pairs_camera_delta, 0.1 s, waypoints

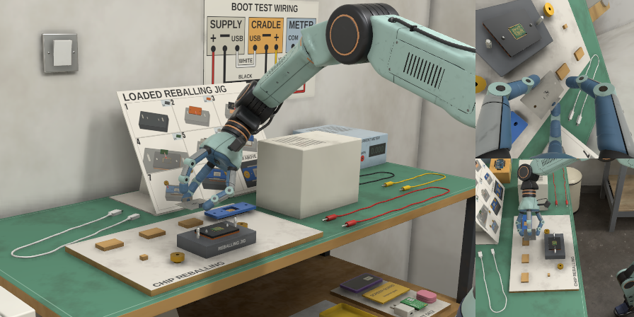R -91 76 1320, -52 78 -33, -85 -44 30, 52, tips 0 -35 147, 25 14 145, -31 20 147. Camera 445, 2 -98 -22

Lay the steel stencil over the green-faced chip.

position x=+30 y=+10 z=-63 rotation rx=+0.6 ry=+0.1 rz=-0.4 grip=-14 thumb thumb_x=+0 thumb_y=+6 thumb_z=-1 index index_x=+0 index_y=+0 index_z=+0 middle middle_x=+6 middle_y=-6 middle_z=-2
